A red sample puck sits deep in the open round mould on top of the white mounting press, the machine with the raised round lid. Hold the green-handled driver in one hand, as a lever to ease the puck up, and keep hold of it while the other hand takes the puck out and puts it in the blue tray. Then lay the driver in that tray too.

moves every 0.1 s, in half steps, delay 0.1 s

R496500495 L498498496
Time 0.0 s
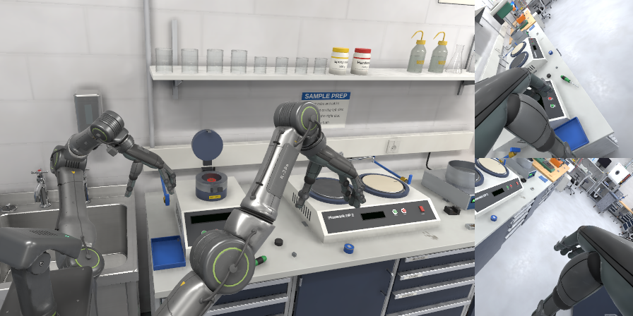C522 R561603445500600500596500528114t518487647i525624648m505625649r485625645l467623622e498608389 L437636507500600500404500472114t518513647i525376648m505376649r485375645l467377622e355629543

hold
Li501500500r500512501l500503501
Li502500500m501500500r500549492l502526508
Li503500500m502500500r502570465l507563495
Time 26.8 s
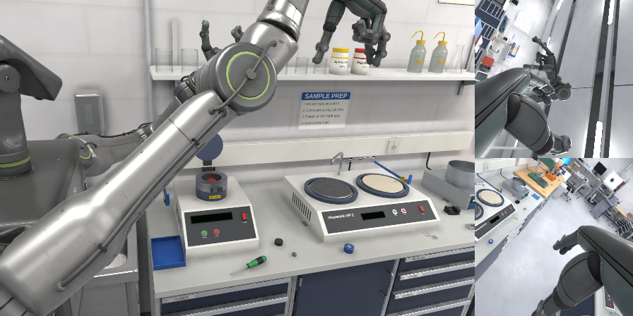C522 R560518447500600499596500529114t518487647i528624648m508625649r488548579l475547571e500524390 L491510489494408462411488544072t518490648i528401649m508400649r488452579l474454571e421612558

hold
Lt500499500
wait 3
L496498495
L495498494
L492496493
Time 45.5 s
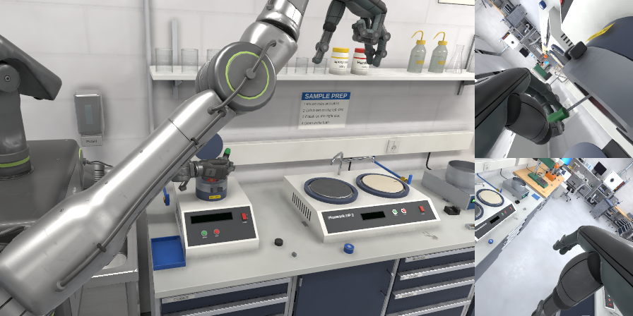C522 R560518447500600499596500529114t518487647i528624648m508625649r488548579l475547571e500524389 L494650604525499597406476525017t517463648i529429649m507427649r488449566l474451561e372645546

L517498503490500531500
L514500502490500531500
L516500501490502531500
L513502500490502531500
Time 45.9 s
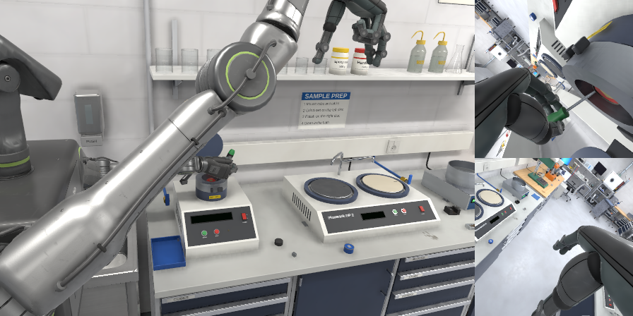C522 R560518447500600499596500529114t518487647i528624648m508625649r488548579l475547571e500524389 L496651605525508597411462526017t518462648i529428649m507427649r488449566l474451561e378642549

L513500500491500528500
L511500499492500526500
hold
L503498496496500511500
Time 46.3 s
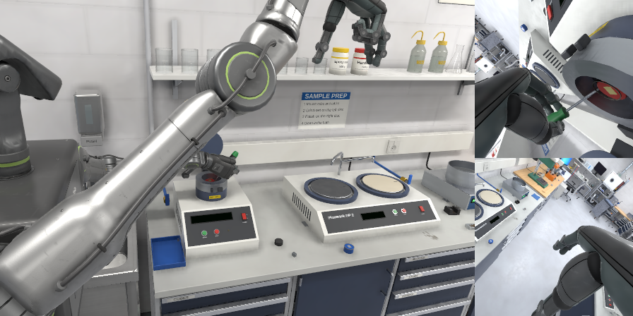C522 R560518447500600499596500529114t518487647i528624648m508625649r488548579l475547571e500524389 L498652606523515596417451528017t518462648i529428649m507427649r488449566l474451561e384641550

hold
hold
hold
hold
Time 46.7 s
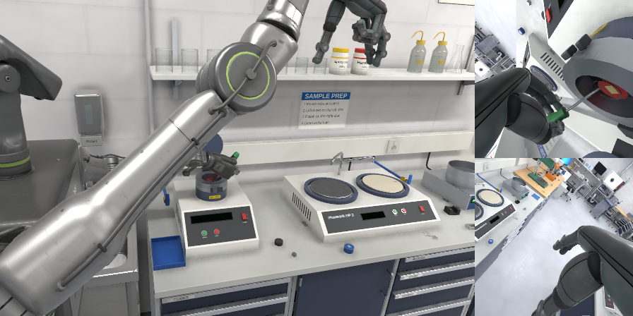C522 R560518447500600499596500529114t518487647i528624648m508625649r488548579l475547571e500524389 L498652606523517596418450528017t518462648i529428649m507427649r488449566l474451561e385641551

R506524499505500506500t500502501i500496501m500498500 L504472498501500493500
R520552506510500513500t500505501i500492501m500495500 L511446499503500488500
R537590514519500522500t500508501i500490501m500492500 L522408494500502487500
R548620517524500528500t500510501i500490500m500490500 L533386480495504489500
R554642521530500535500t500510500i500490499m500489500 L547396445479512492500
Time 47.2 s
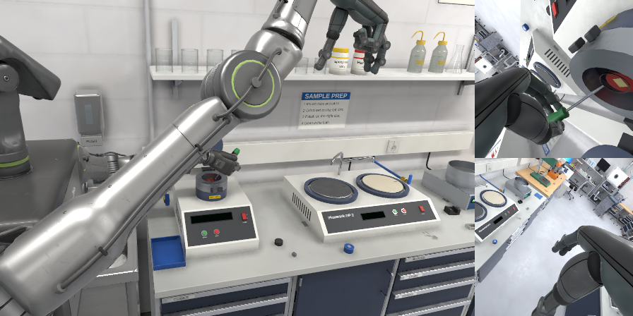C522 R563525449493600505595505529106t518493648i528614650m508618649r488548579l475547571e507532389 L500644606524515596416454528017t518462648i529428649m507427649r488449566l474451561e386635553

R554654521532502540500i500490499m500489500 L558422407464520493500
R547658520533504542500i500490500m500489500 L561452376455528493500
R540662519534506544500t500501498i500490500m500489500 L561472361449532491500
R534664517534508544500t500505500i500489500m500489500 L559486353449534491500
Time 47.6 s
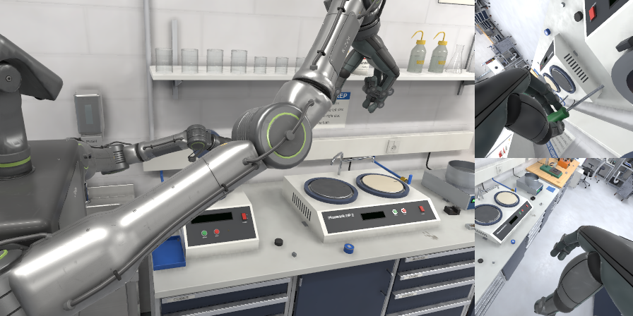C522 R571548454474594520593519530083t518502648i528601649m508604649r488548579l475547571e520552385 L510634593534530589418463544017t518462648i529428649m507427649r488449566l474451561e392629556

R532666516535510546500t500508500i500489500m500489500 L560496350452534492500
R530670512533512546500t500510500i500494500m500489500 L562502350456534490500
R527670510533514546500t500511500i500496500m500495500 L562508350458534491500
R523672507533516546500t500511500i500496500m500495500 L561512348460532490500
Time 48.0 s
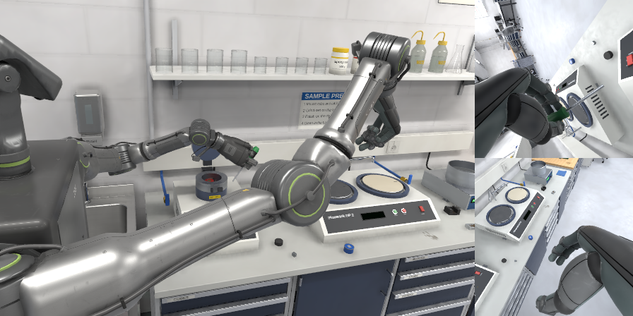C522 R575573458455581537588536530061t518511648i528590649m508590649r488548579l475547571e527575381 L520634570550548572426480564017t518462648i529428649m507427649r488449566l474451561e399633554

R518672505533516546500t500512500m500497500 L559516349463532491500
R515674504531518547500t500503500i500498500l500500499 L559518347464530490500
R512674501531520547500t501516498i500491499m500491498r500500497l500500497 L558520349468530488500
R509674500529522548500t500501500i501500500m500499500r500500499l501500500 L557522348471530489500
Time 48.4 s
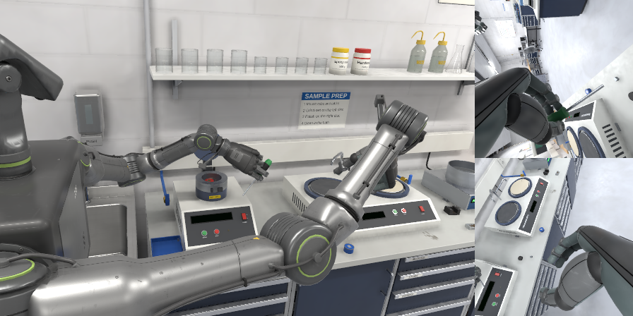C522 R578598460441561553580551530047t518522648i528586649m508586649r488548579l474547571e530599375 L530637547562557553437497577017t518463648i529428649m507427649r488449566l474451561e410644548

R505674497529522548500i500501500r500500501 L556524350471528489500
R505666496526522547500t499496501i500505501m500504501 L555526348471528489500
R504658494525522544500r500500501 L556526350473526489500
R503638492520522539500m500501500 L556528350475526490500
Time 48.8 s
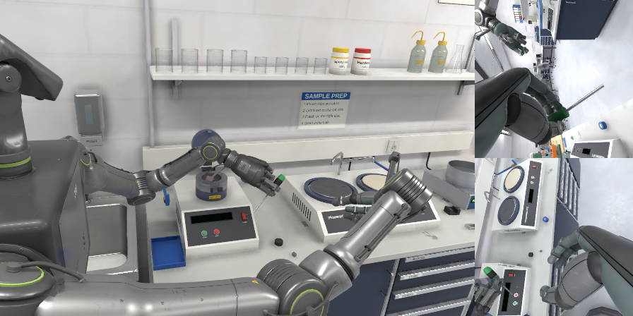C522 R580623461435536567569566531044t518524648i528586649m508585649r488548579l475547571e527619370 L539642524572560534449513585017t518463648i529428649m507427649r488449566l474451561e421657536

R501622493518520534500t500501500 L556530350475526490500
R498598492514516529500 L555530348475526490500
R497576495510512522500 L554530351475526490500
R496550495507508514500 L552530356477524489500
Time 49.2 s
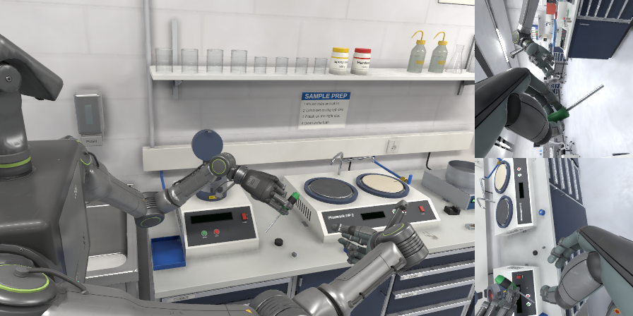C522 R580641461438517576559575531044t518525648i528587650m508586649r488548579l475547571e524630367 L549647501579559517461527588017t518463648i529428649m507427649r488449566l474451561e432669519

R496526495 L547528365480522490500
L543526380482520491500
L538522396485516492500
L531518415488514493500
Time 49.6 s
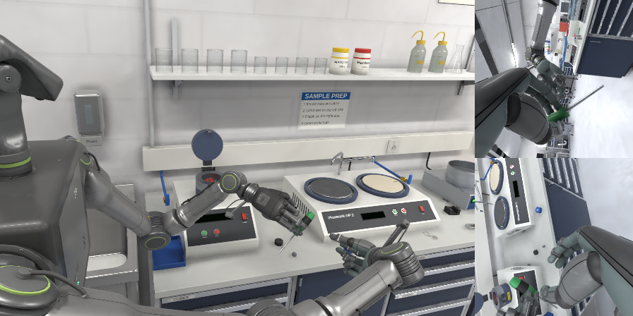C522 R581646461439513578556577531043t518525648i528587650m508586649r488548579l475547571e523632367 L557651481583556501473537589017t518463648i529428649m507427649r488449566l474451561e439676502

L523514432490512493500
L514508454t504481494i497511496
L506502475496504497500
L499498489497502499500
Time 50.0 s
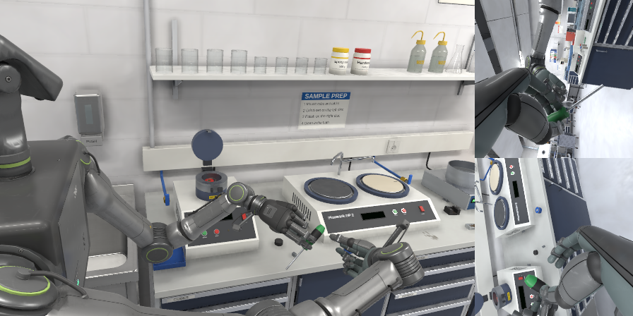C522 R581646461439513578556577531043t518525648i528587650m508586649r488548579l475547571e523632367 L561654470584553494480543588017t518463648i528428649m507427648r488449566l474451561e442678494

hold
L496498497
hold
hold
